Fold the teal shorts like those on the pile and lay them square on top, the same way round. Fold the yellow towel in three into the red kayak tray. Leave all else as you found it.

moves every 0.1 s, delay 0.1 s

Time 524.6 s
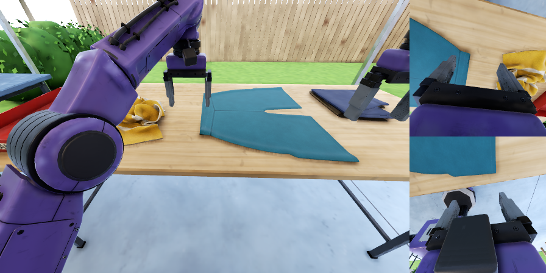C537 R597544322500600500600500498094e548514259 L491550354500600500400500502094e460532285 E501537

hold
R500498500 L500499500
R500495500e500495500 L500495500e500495500
R500489500e500489500 L500490500e500489500
R500483500e499482500 L500483500e500481499
R500477499e499477500 L500476500e500476500
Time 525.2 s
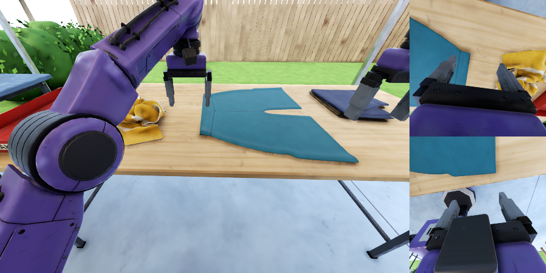C537 R597544322500600500600500498094e548514259 L491550354500600500400500502094e460532285 E501537

R500471500e501472500 L500470500e502476502
R500466500e503470499 L500465500e505481507
R500465500e503470499 L500465500e505481507
R500467500e502470499 L500467500e503478505
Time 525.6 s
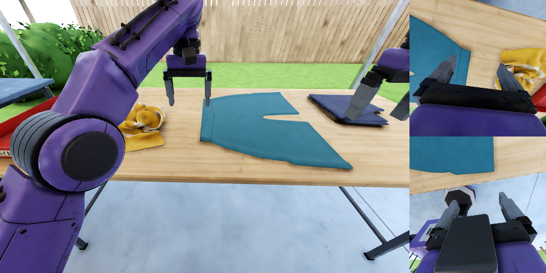C537 R597543322500600500600500498094e548512259 L491549354500600500400500502094e461533286 E501537

R500468500e501470500 L500468500e502475503
R500469500e500470500 L500469500e501472501
R500469500e500470500 L500469500e501471501
R500469500e500470500 L500470500e501471500
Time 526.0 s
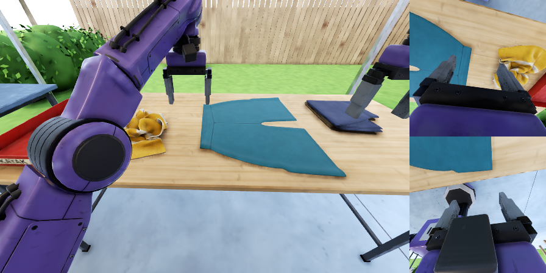C537 R597543322500600500600500498094e549513258 L491549354500600500400500502094e461535287 E501537

R500470500e500470500 L500471500e499469499
R499470500e500470500 L500470500e500470500
R500470500e500470500 L500470500e500470500
R500469500e500470499 L500469500e500471501
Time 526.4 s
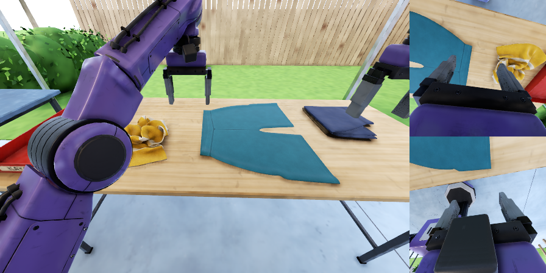C537 R597542322500600500600500498094e549513259 L491549354500600500400500502094e461535287 E501537

R500469500e500470500 L500469500e500470500
R500470500e500470500 L500469500e500469500
R500471499e499470500 L500470500e499468499
R500470499e500470500 L500470500e500469499
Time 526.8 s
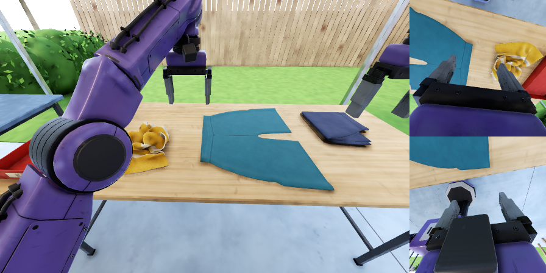C537 R597542322500600500600500498094e549513259 L491549354500600500400500502094e461535287 E501537

R500470499e500470500 L500470500e500470500
R500470500e500470500 L500470500e500469499
R500470500e500470500 L500470500e500470500
R500471500e500470500 L500471500e499469499
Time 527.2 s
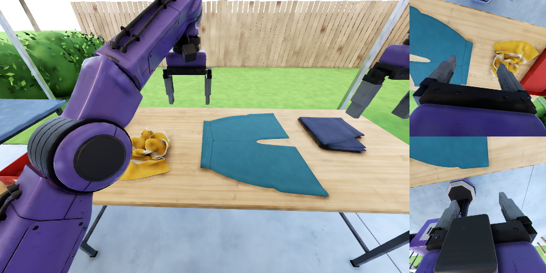C537 R597543322500600500600500498094e549513258 L491549354500600500400500502094e461535287 E501537

R499472500e499471500 L500472500e498467498
R499476500e497472500 L500476500e495461494
R499481500e496476501 L500481500e495465493
R500487500e497484501 L499487500e496475495
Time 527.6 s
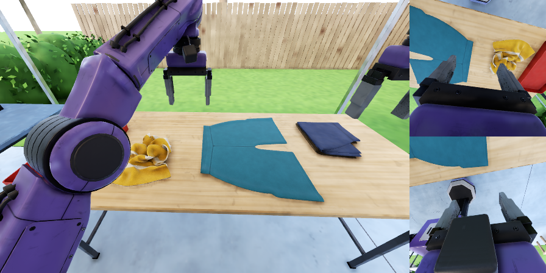C537 R596543322500600500600500498094e548513258 L491549354500600500400500502094e461534286 E501537

hold
hold
hold
hold
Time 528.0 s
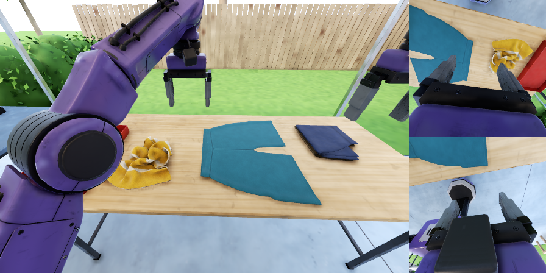C537 R597544322500600500600500498094e547514259 L491551354500600500400500502094e460532285 E501537

hold
hold
B502500496
R500500500 B505500488
B509500477
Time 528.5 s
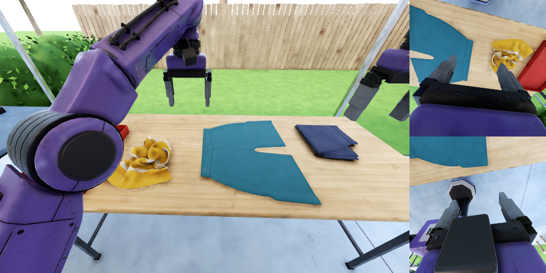C537 R597544322500600500600500498094e548514259 L491550354500600500400500502094e460532285 E501537

R502501500 L502501501 B513500467
B518499457
B521499448
L502500501 B525499440
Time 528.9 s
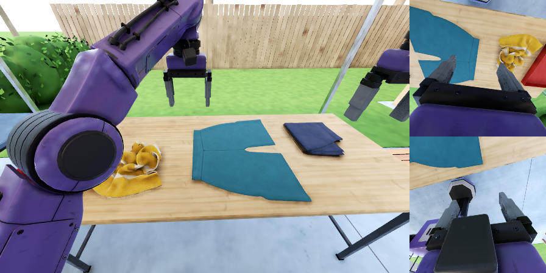C537 R597544322500600500600500498094e548514259 L491550354500600500400500502094e460532285 E501537

R501500500 B527498434
B530498427
B532498422
B534497419
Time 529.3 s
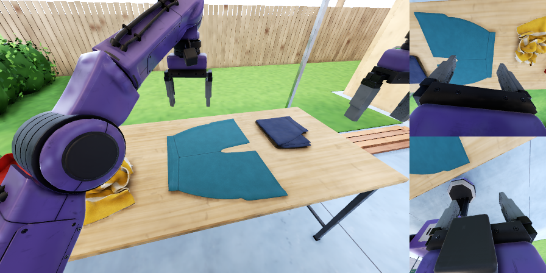C537 R597544322500600500600500498094e548514259 L491551354500600500400500502094e461533286 E501537

R501500500 L501500500 B535497414
B536497413
B537497414
B536497413
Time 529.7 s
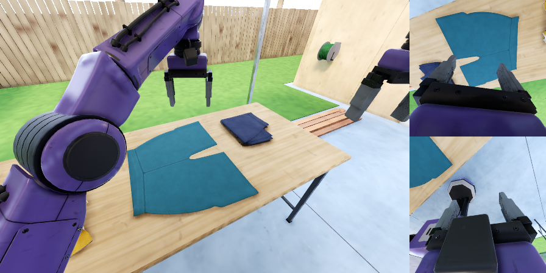C537 R597544322500600500600500498094e548514259 L491551354500600500400500502094e460533286 E501537

R500500499 B535497415
B534497418
B532497423
L500499499 B530498428
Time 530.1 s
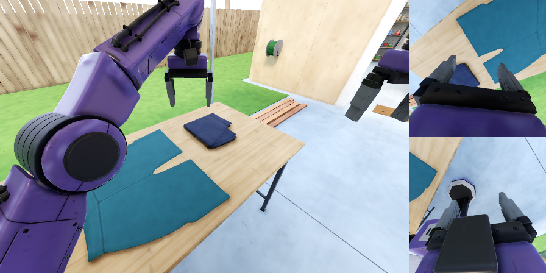C537 R597544322500600500600500498094e548514258 L491551354500600500400500502094e460533286 E501537

B527498435
B525498442
R499499500 B521499449
L499499499 B517499459
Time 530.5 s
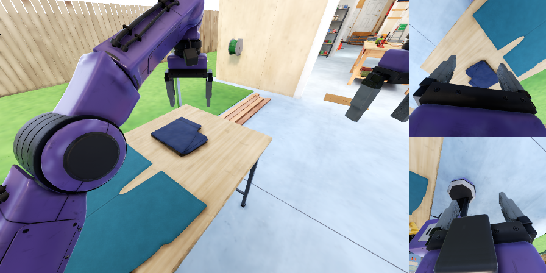C537 R597544322500600500600500498094e548514259 L491551354500600500400500502094e461533287 E501537

B513499467
R498499499 B509499476
B505499487
R498499500 L498500499 B503499498
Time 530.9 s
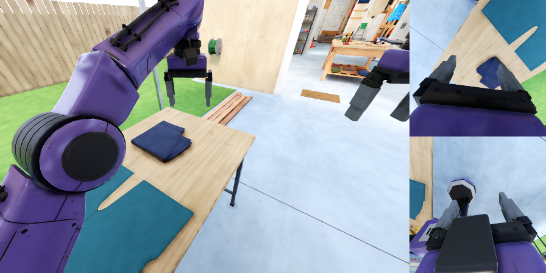C537 R597544322500600500600500498094e547514258 L491550354500600500400500502094e460533285 E501537

B504499507
B507499518
L499500501 B511500529
R499501503 L498501502 B516500540
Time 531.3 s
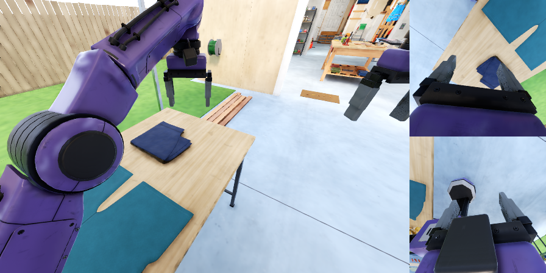C537 R596544322500600500600500498094e547514260 L491550354500600500400500502094e459532286 E501537

B520500550
R498500502 B523501559
R498500501 L498500500 B526501568
B529502574
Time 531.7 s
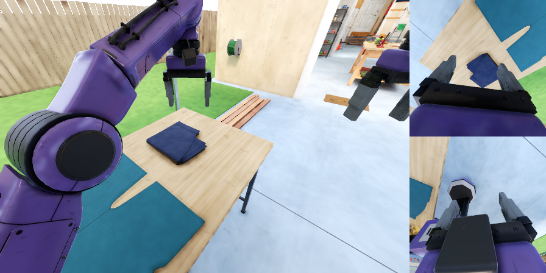C537 R596544323500600500600500498094e547514259 L491551354500600500400500502094e459532285 E501537

B532502581
R498500501 B534503587
L498500501 B535503590
B536503592
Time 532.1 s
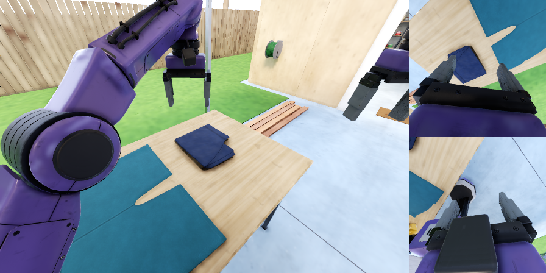C537 R596544323500600500600500498094e547514259 L490550354500600500400500502094e459532285 E501537

B537503592
B537503592
B536504591
B535503588
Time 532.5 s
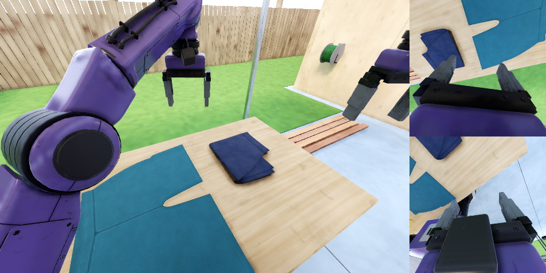C537 R596544323500600500600500498094e547514259 L490550354500600500400500502094e459532285 E501537

B534503583
B532503577
B529503572
B526502563
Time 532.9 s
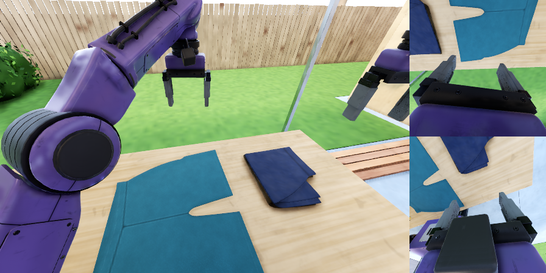C537 R596544323500600500600500498094e547514258 L490550354500600500400500502094e459532285 E501537

B523502554
R501499498 L501499498 B520502546
B516501538
L502500499 B512501527
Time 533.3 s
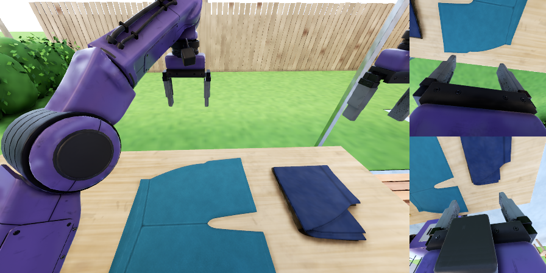C537 R596544323500600500600500498094e547514260 L490550354500600500400500502094e458532285 E501537

R502500498 B507501517
R502500497 L503499498
hold
hold
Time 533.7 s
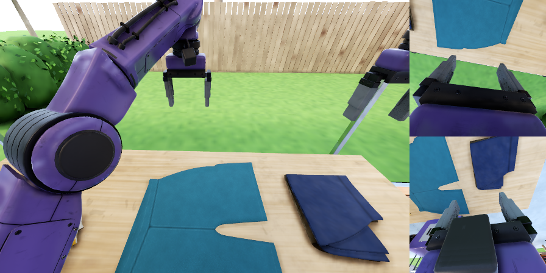C537 R596544322500600500600500498094e548514258 L491551354500600500400500502094e460532284 E501537

R501499499
hold
hold
hold
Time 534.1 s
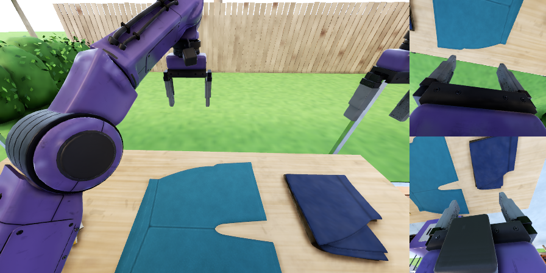C537 R597544322500600500600500498094e548514259 L491550354500600500400500502094e460532285 E501537

hold
B500500500 E500502
E499519
E499548
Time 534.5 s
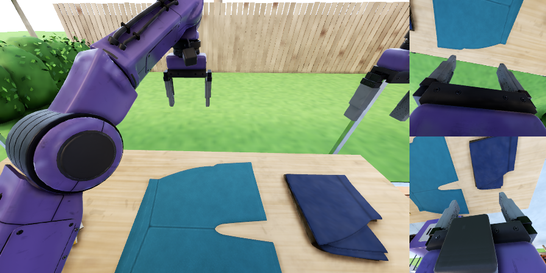C537 R597544322500600500600500498094e548514259 L491550354500600500400500502094e460532285 E501537

E498579
E498597
E498591
E498564
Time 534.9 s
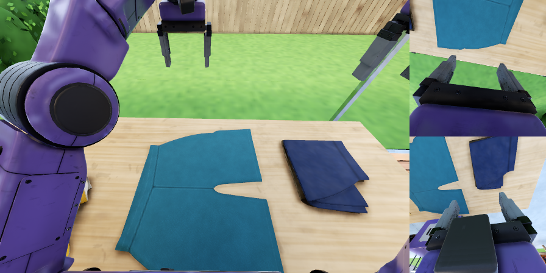C551 R596539325500600500600500498094e548508261 L491545357500600500400500502094e459527288 E500551

hold
hold
hold
hold
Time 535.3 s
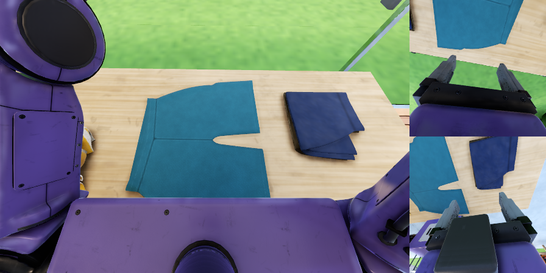C564 R596535329500600500600500498094e547504265 L490541360500600500400500502094e459523291 E500564

hold
hold
R498503502500493500497 L497503500500507500497
R495506505500487500500 L494506500500514500494
R490512510500481500497 L488512499500520500500
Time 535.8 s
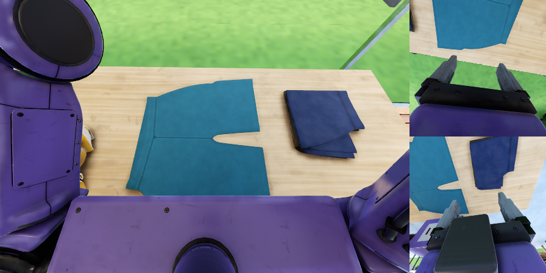C564 R596535329500600500600500501091e547504265 L490541360500600500400500505088e459522291 E500564

R485518516500479500494 L482518499500523500497
R479526521500478500500 L475525499500523500500
R475532526500477500497e493505508 L470531499500524500497
R471537531500477500500e494506509 L466536499500524500500
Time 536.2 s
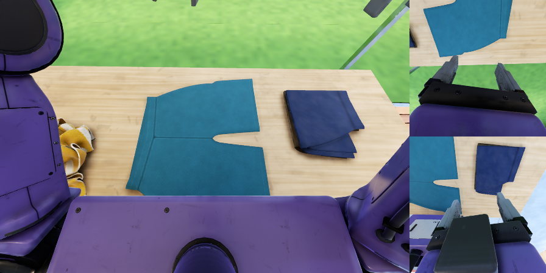C564 R591541334500600500597500523082e546505267 L485547360500600500404500528082e454516287 E500564

R469541534500477500497e500504509 L464540499500524500497
R467545536500478500500e507503510 L462544498500523500500
R465548537500478500497e512503511 L461546498500523500497
R465549538501478500500e511506515 L461548498500523500500
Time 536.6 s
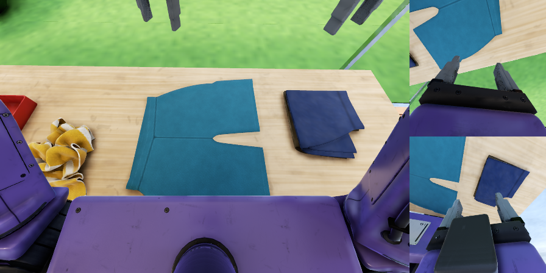C564 R582554345500600499589500546076e546507270 L473560360500600500414500551076e444511283 E500564

R465550537501478500497e511509519 L462549498500524500497
R467550536501478500500e507513523 L464549498500524500500
R469550534501478500497 L467548498500524500497
R472548531501478500500e506516525 L472546498500523500500
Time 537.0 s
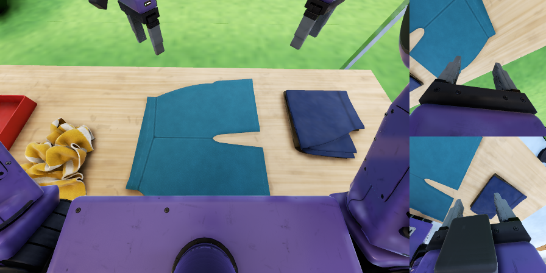C564 R572569357500600499575500566070e549509275 L462575360500600500430500572070e433511282 E500564

R476546528501478500500e507517524 L477543498500523500500
R479545525501480501500e506517523 L481542498501521500500
R482545522501482501496 L485541497500518500496
R484547521501485501500 L487542497501516500500
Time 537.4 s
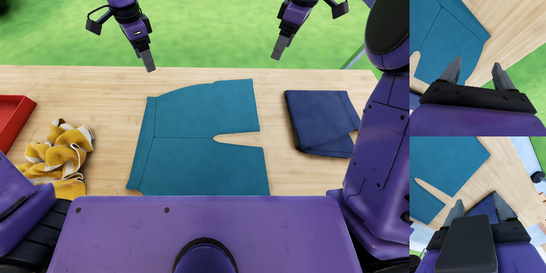C564 R563586366500600499556500583066e551516285 L453590359500600500452500588066e423514284 E500564

R484549520501486500500 L488544496500515500500
R485552520500486500500 L489547496500515500500
R485553520500486500495 L490547496500514500495
R486553519500486500500 L490547496500514500500
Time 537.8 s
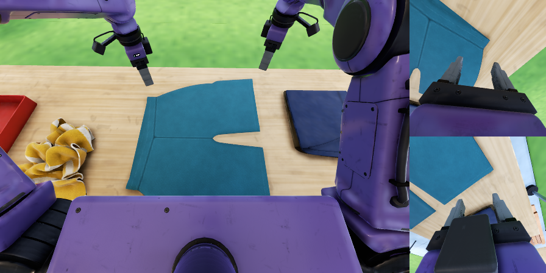C564 R559599372500600499544501590061e551521291 L450603358500600500465500594061e419517286 E500564

R487552518501486500500 L491546497500514500500e487518512
R488550516501486500500 L492543496500515500500e487519511
R489546515501486500496 L493540496501515500496
R490541513501486500500 L494535496501515500500
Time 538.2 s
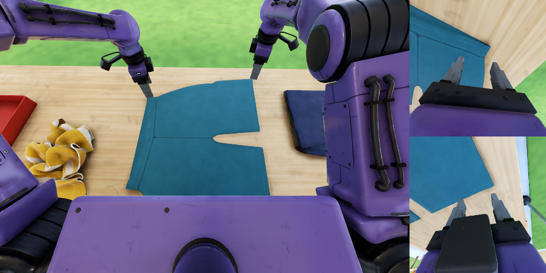C564 R555616377500600499529501596057e551531298 L447617357500600499480501598057e416523290 E500564

R492534511501486500500 L495530497501514500500
R494526508501486500500 L496522498500514500500
R497518506501487500500 L497516498500514500500
R498511503500490500500 L499508499500510500500
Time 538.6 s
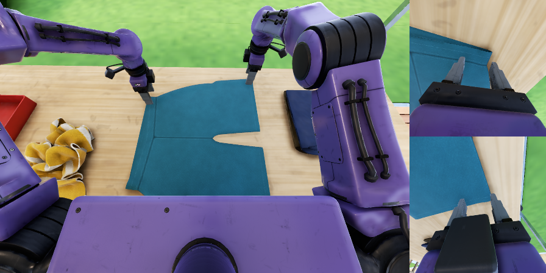C564 R553626381500600500514500599057e552540302 L446626356500600500495500600057e413527292 E500564

R500504501500494500497 L500504499500506500497
R500502500500498500497 L500501500500502500497
L500500500
hold
hold
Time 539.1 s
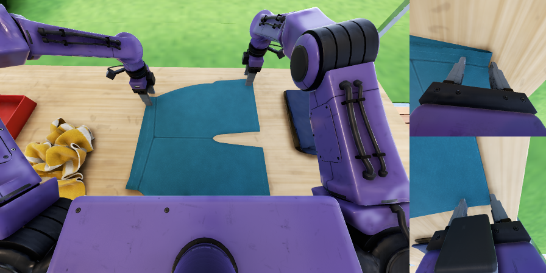C564 R552628382500600500508500600054e552542304 L446628356500600500502500600054e412529293 E500564

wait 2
R500502500 L500502500
R500505499 L500505500
R500509499 L500510499
R500512499 L500512499
R500512499 L500513498
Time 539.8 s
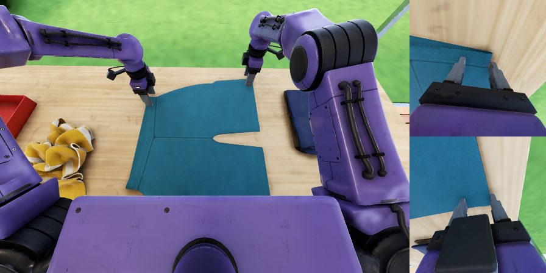C564 R552629381500600500508500600054e552542304 L446629356500600500502500600054e412529294 E500564

R500511499e496505501 L500511499
L500507499
hold
hold
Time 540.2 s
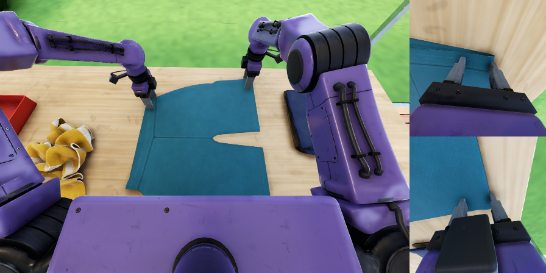C564 R552633381500600500508500600054e551544304 L446633356500600500502500600054e412531295 E500564

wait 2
R500501500 L500501500
R500503500 L500502500
R500504499 L500503500
R500505499 L500504500
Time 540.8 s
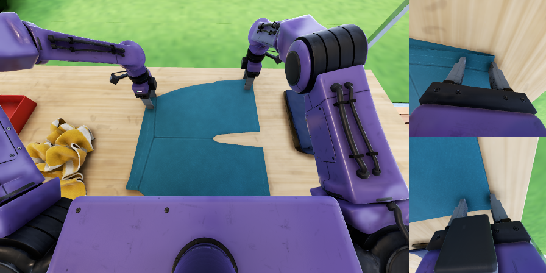C564 R552633381500600500508500600054e551544304 L446633356500600500502500600054e413531295 E500564

R500505499 L500504500
R500505500 L500504500
R500504500 L500504500
R500505500
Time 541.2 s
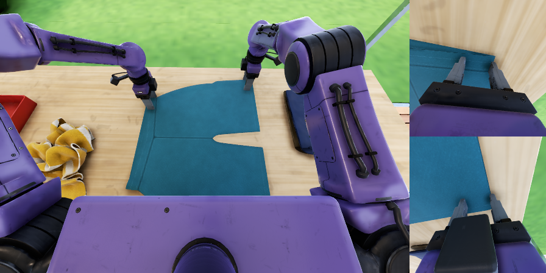C564 R552635381500600500508500600054e551545305 L446634356500600500502500600054e413532295 E500564

hold
R500504500500500500495 L500502500500500500495
R500504499 L500502499
R500504498500500500494 L500503498500500500493
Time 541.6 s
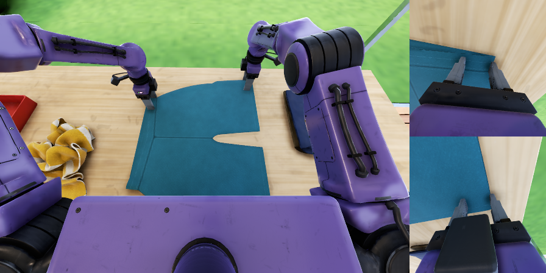C564 R552635381500600500508500600049e551546305 L446635356500600500502500600050e413532296 E500564

R500504497 L500503497
R500504497500500500495 L500503496500500500495
R500504496 L500503496
R500504497500500500494 L500503496500500500494
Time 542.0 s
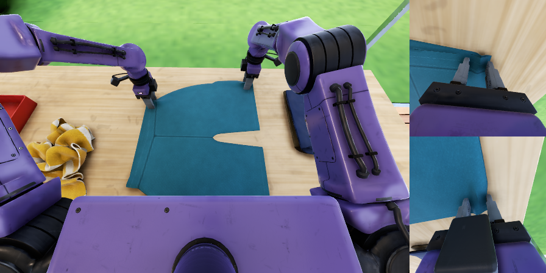C564 R552635380500600500508500600038e551545305 L446635355500600500502500600038e413531296 E500564

R500503496 L500503496
R500504496500500500495 L500503496500500500495
R500504495 L499502496
R500504496500500500494 L499503496500500500494
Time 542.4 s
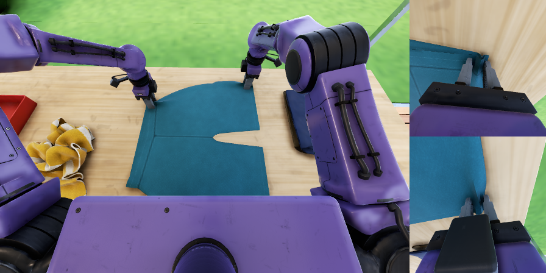C564 R552635379500600500508500600027e551543304 L446635354500600500502500600027e412531295 E500564

R500503496 L499503496
R500503497500500500495 L500503496500500501495
R500504496 L500502496
R500504496499500500494 L500503496499500501494
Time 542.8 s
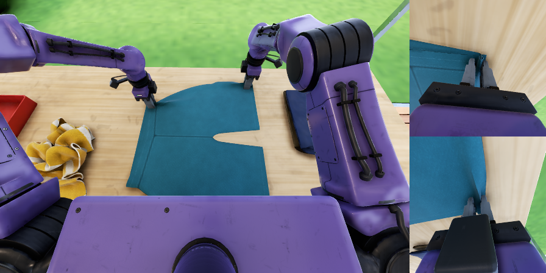C564 R552635378500600501508500600017e550541303 L446635353500600501502499600016e412530294 E500564

R500504495 L499503496499500500500
R500504496499500500495 L499503496499500500497
R500504495 L499503496
R501504495500499499495 L499503495
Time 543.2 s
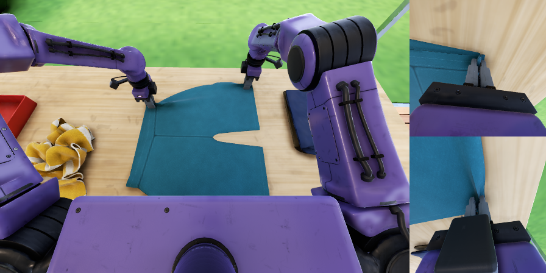C564 R552635377499600500508500600010e550541303 L446635352500600500502500600008e412530294 E500564

R501504495500500499495 L499503495
R501503496 L499503495
hold
R501504498499500500500
